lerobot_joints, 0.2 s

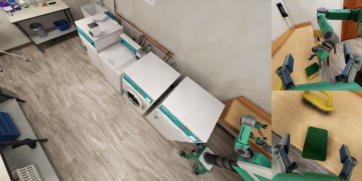R joints 105 9 71 111 44 60 92, 508 87 972, 66 39 -65, 51 -86 0, 116. L joints 154 44 14 115 45 -57 59, 442 188 1180, 3 -99 -15, -100 -3 2, 116. Torso joints 291. Base. Camera -981 1255 2276, 34 29 -90, 79 -61 11
{"right_j1.pos": 104.8, "right_j2.pos": 9.3, "right_j3.pos": 71.2, "right_j4.pos": 111.1, "right_j5.pos": 43.7, "right_j6.pos": 59.9, "right_j7.pos": 92.1, "right_grip.pos": 100, "left_j1.pos": 154.5, "left_j2.pos": 43.5, "left_j3.pos": 14.3, "left_j4.pos": 114.6, "left_j5.pos": 44.8, "left_j6.pos": -57.1, "left_j7.pos": 59.3, "left_grip.pos": 100, "t1.pos": 291.3, "forward.pos": 0.0, "left.pos": 0.0, "turn_left.pos": 0.0}

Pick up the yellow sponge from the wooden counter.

{"right_j1.pos": 102.9, "right_j2.pos": 8.5, "right_j3.pos": 70.1, "right_j4.pos": 109.2, "right_j5.pos": 41.6, "right_j6.pos": 58.9, "right_j7.pos": 92.4, "right_grip.pos": 100, "left_j1.pos": 154.5, "left_j2.pos": 43.5, "left_j3.pos": 14.3, "left_j4.pos": 114.7, "left_j5.pos": 44.8, "left_j6.pos": -57.1, "left_j7.pos": 59.3, "left_grip.pos": 100, "t1.pos": 291.3, "forward.pos": 0.1, "left.pos": 0.0, "turn_left.pos": 0.0}
